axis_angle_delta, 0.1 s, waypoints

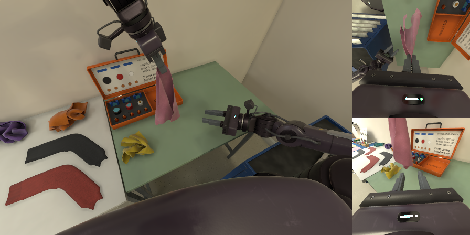R 405 -232 189, 60 76 -24, 78 -62 0, 35. L 490 -81 386, 4 -34 -94, 99 14 -1, 2. Base. Head -16 54. Camera 124 -22 640, 56 -16 -81, -27 -96 0

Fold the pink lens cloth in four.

right position: 0.5 0.8 0.1; rotation: 0.18 -0.18 -0.97 2.9
left position: 0.1 -0.2 0.0; rotation: -0.01 -0.03 1.00 12.1; gripper: 0.0
base: 0.0 0.0 0.1
head: -1.0 0.0
